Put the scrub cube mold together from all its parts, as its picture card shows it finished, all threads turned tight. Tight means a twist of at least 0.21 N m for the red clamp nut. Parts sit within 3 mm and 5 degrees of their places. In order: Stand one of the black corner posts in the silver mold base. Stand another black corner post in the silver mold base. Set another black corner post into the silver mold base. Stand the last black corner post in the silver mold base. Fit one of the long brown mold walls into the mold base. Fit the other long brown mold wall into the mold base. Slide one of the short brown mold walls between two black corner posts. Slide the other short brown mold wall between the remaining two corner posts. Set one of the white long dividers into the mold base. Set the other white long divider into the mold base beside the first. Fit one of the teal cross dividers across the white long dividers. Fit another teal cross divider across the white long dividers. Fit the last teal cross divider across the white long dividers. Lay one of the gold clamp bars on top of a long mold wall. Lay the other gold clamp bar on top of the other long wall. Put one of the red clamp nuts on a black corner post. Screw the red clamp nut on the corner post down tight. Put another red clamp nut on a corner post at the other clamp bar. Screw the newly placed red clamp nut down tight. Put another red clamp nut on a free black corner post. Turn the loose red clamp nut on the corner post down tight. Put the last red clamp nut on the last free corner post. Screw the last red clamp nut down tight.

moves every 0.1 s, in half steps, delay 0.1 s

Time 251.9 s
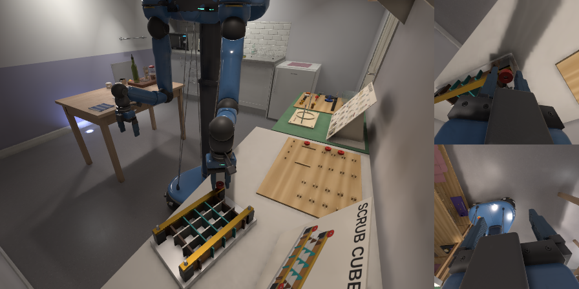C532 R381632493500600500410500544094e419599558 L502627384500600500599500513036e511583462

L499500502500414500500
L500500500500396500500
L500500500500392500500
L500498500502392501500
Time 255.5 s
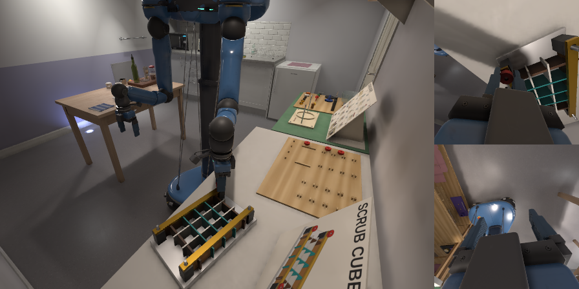C532 R381632493500600500410500544094e419599558 L502627384500600500513500401028e511584462

L499498502500606500500
L499498502500608500500
L499498502500608500500
L499498502500608500500
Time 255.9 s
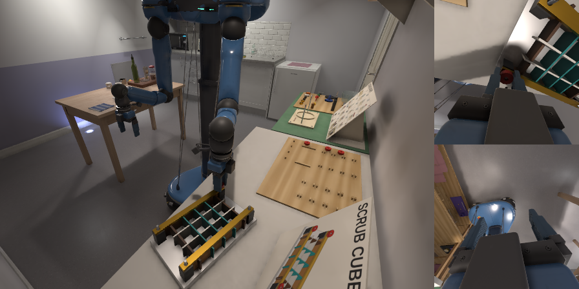C532 R381632492500600500410500544094e419599558 L502627384500600500442500419028e511584462

L499498502500608500500
L501498502500608500500
L501498502500608500500
L501498502500608500500
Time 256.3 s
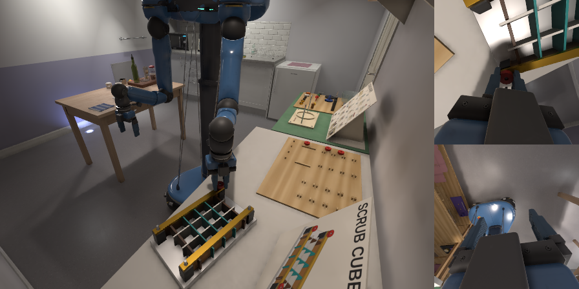C532 R381632492500600500410500544094e419599558 L502627384500600500401500488028e511583462

L501498502500608500500
L501498502500608500500
L503498503500608500500
L503498503500608500500
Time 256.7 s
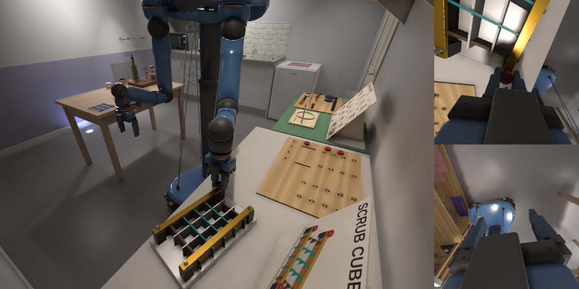C532 R381632492500600500410500544094e419599558 L502627384500600500417500557028e511583462

L503498503500608500500
L503498503500608500500
L504498501500608500500
L504498501500608500500
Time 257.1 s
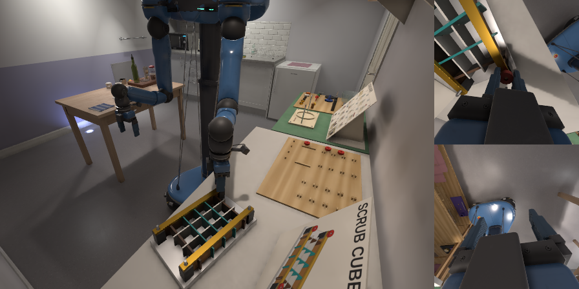C532 R381632493500600500410500544094e419599558 L502627384500600500496500600028e511583462

L504500501500608500500
L504500501500608500500
L504500499500608500500
L504500499500604500500
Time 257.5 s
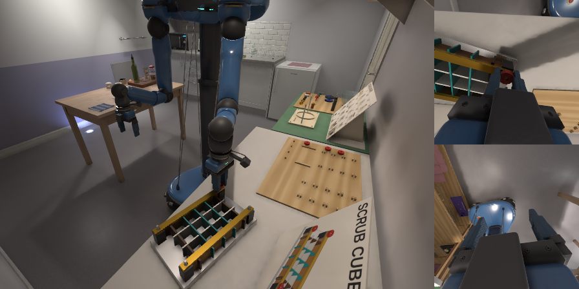C532 R381632493500600500410500544094e419599558 L502627385500600500571500571028e511584462

L502498499500580500500
L502498499500554500510
L502498499500528500508
hold
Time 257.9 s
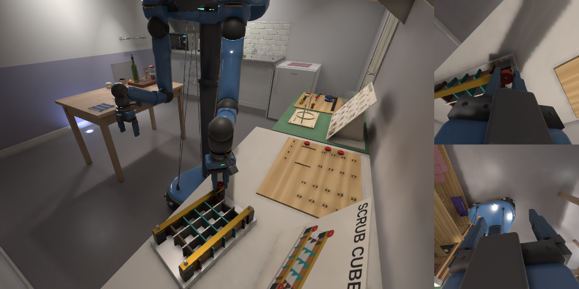C532 R381632493500600500410500544094e419599558 L502627385500600500599500517028e511584463

hold
L500500500500492500500
L500500500500454500500
L500500500500414500500
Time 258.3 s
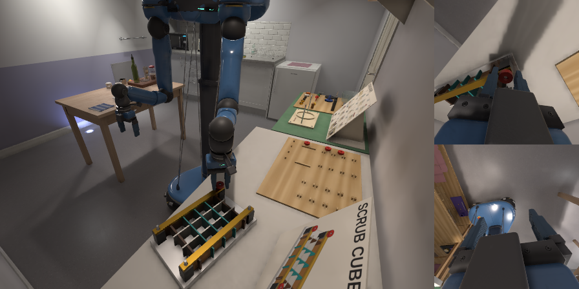C532 R381632493500600500410500544094e419599558 L502627384500600500599500514036e511583462

L500500500500396500500
L499500502500392500500
L499498502500392500500
L500498500500392500500
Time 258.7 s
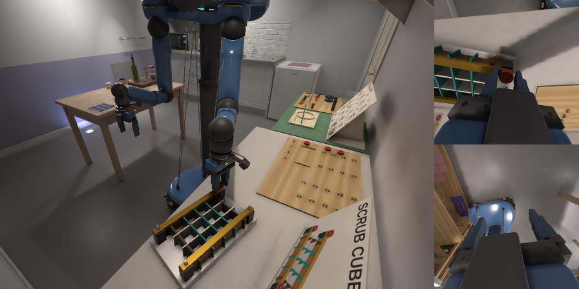C532 R381632493500600500410500544094e419599558 L502627384500600500564500577036e511584462

L500500500500392500500
L502500501500392500500
L502500501500392500500
L500498500500392500500
